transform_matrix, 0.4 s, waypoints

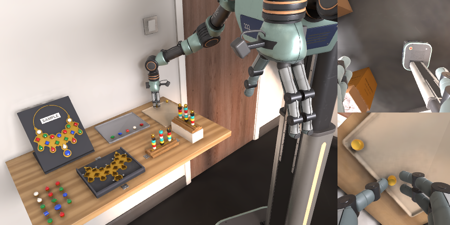R 347 -592 26, 0 0 -100, 23 97 0, 17, tips 0 -18 145, 12 16 146, -12 17 147. L 349 383 496, 0 0 -100, 0 -100 0, 126, tips 0 75 145, 12 -74 147, -12 -74 147. Base. Camera 630 745 739, -22 -84 -49, -95 29 -8
right matrix: -0.973 0.231 0.002 0.347 0.231 0.973 -0.005 -0.592 -0.003 -0.004 -1.000 0.026; gripper: 0.017; thumb: 0.000 -0.018 0.145; index: 0.012 0.016 0.146; middle: -0.012 0.017 0.147
left matrix: 1.000 0.000 -0.002 0.349 0.000 -1.000 0.000 0.383 -0.002 0.000 -1.000 0.496; gripper: 0.126; thumb: 0.000 0.075 0.145; index: 0.012 -0.074 0.147; middle: -0.012 -0.074 0.147
base: 0.000 0.000 0.000

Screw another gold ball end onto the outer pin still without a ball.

right matrix: -0.964 0.265 0.001 0.347 0.265 0.964 -0.004 -0.591 -0.002 -0.004 -1.000 0.036; thumb: 0.000 -0.017 0.145; index: 0.012 0.016 0.147
left matrix: 1.000 0.000 -0.001 0.349 0.000 -1.000 0.000 0.383 -0.001 0.000 -1.000 0.496
